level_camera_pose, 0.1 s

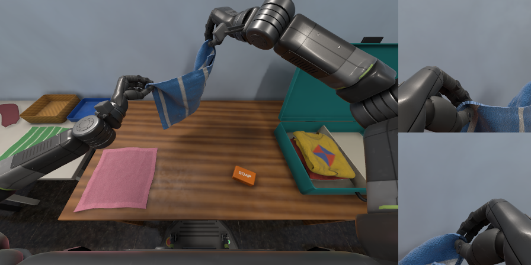R 39 163 527, -29 77 56, -36 -63 68, 3, tips 17 41 123, 21 59 126, 4 58 125, -12 53 122, -28 54 109. L -169 263 413, 71 29 64, 43 54 -72, 0, tips 16 -41 123, 21 -56 125, 4 -54 124, -13 -51 122, -28 -53 109. Base. Head 0 48. Camera 587, 0 78 62, 100 0 0
R510541382471577556464437568003t500500500i500500500m500500500r500500500l500500500 L458566353571529564543554428000t500500500i500500500m500500500r500500500l500500500 B500500500 E500500

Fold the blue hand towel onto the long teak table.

R512544381472579554463439570006t498494501i500501499m500503500r500507500l500507500 L456562353572531562536559428000t501490496i500508497m500501499
